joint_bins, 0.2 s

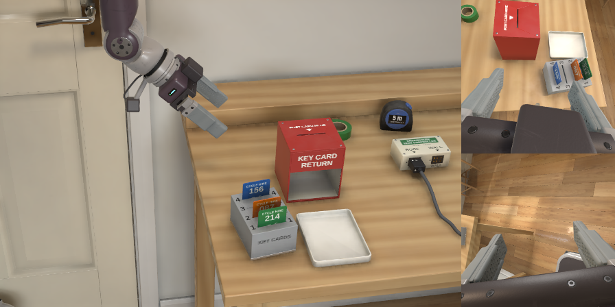R joints -4 2 44 129 -50 -40 -137, 360 -52 285, 44 53 -72, 34 -84 -41, 94. L joints 83 31 37 108 -3 -43 0, 123 647 211, 12 73 -68, 98 -17 -1, 94. Torso joints 825. Camera 1311 447 959, -81 15 -57, 17 98 2

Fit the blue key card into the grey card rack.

128 129 128 128 129 127 127 255 97 150 127 106 186 127 125 255 128
